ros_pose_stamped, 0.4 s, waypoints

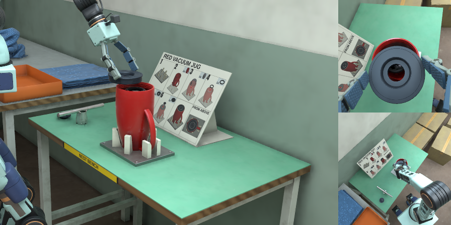R 453 -174 999, 38 -43 -82, -76 -66 0, 116. Base. Camera -118 -1653 1391, 43 85 -32, 90 -44 5
pose: {position: {x: 0.4527, y: -0.1744, z: 0.9991}, orientation: {x: 0.868, y: -0.396, z: 0.274, w: 0.125}}
gripper: {position: 0.1165}
base: {forward: 0.0000, left: 0.0000, turn_left: 0.000}

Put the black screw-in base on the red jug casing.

pose: {position: {x: 0.4555, y: -0.1782, z: 0.9985}, orientation: {x: 0.867, y: -0.396, z: 0.275, w: 0.125}}
gripper: {position: 0.1000}
base: {forward: 0.0000, left: 0.0002, turn_left: 0.000}
